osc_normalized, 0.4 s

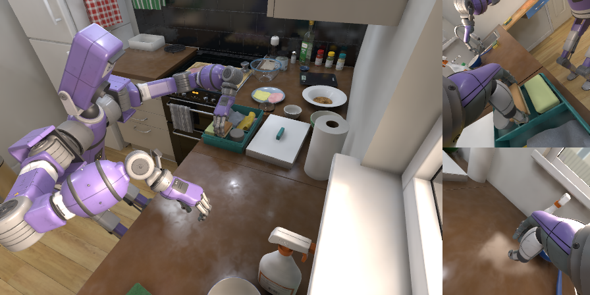R 587 -211 133, 9 1 -100, 99 9 9, 28, tips 15 25 124, 21 69 125, 4 69 125, -13 69 121. L 529 255 92, 5 -2 -100, 17 99 -1, 78, tips 15 0 125, 21 -93 126, 4 -93 125, -13 -93 121. Base. Camera 812 -594 754, -25 71 -66, 96 29 -5

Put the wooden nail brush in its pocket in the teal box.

[0.000, 0.000, 0.000, 0.000, 0.000, 0.000, 0.40, 0.000, 0.000, 0.000, 0.000, 0.000, 0.000, 0.000, 0.000, 0.000, 0.000, 0.000, 0.000, 0.000, 0.005, -0.019, 0.000, 0.000, 0.000, -0.32, 0.000, 0.000, 0.000, 0.000, 0.000, 0.000, 0.000, 0.000, 0.000, 0.000, 0.000, 0.000, 0.000, 0.000, 0.000]
